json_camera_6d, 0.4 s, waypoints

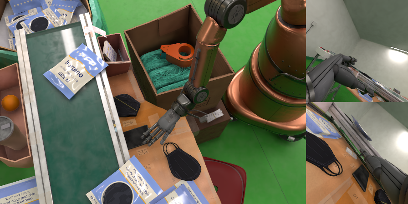R 35 128 1128, -24 64 73, -74 37 -57, 22, tips 47 87 62, 22 118 85, 3 125 90, -15 121 82. L 595 170 882, -98 -20 4, 17 -69 71, 81, tips 13 10 103, 18 -89 104, 3 -89 105, -11 -90 102. Camera 1731, 0 -41 -91
{"right": {"position": [0.035, 0.128, 1.128], "rotation": [0.628, 0.678, -0.383, -0.740, 0.365, -0.565], "gripper": 0.022, "thumb": [0.047, 0.087, 0.062], "index": [0.022, 0.118, 0.085], "middle": [0.003, 0.125, 0.090], "ring": [-0.015, 0.121, 0.082]}, "left": {"position": [0.595, 0.170, 0.882], "rotation": [0.114, -0.699, -0.706, 0.171, -0.686, 0.707], "gripper": 0.081, "thumb": [0.013, 0.010, 0.103], "index": [0.018, -0.089, 0.104], "middle": [0.003, -0.089, 0.105], "ring": [-0.011, -0.090, 0.102]}}

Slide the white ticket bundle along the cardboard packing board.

{"right": {"position": [0.029, 0.154, 1.134], "rotation": [0.640, 0.702, -0.312, -0.719, 0.405, -0.565], "gripper": 0.022, "thumb": [0.047, 0.087, 0.062], "index": [0.022, 0.120, 0.082], "middle": [0.003, 0.129, 0.085], "ring": [-0.015, 0.121, 0.081]}, "left": {"position": [0.595, 0.170, 0.882], "rotation": [0.115, -0.699, -0.706, 0.171, -0.686, 0.707], "gripper": 0.081, "thumb": [0.013, 0.010, 0.103], "index": [0.018, -0.089, 0.104], "middle": [0.003, -0.089, 0.105], "ring": [-0.011, -0.090, 0.102]}}
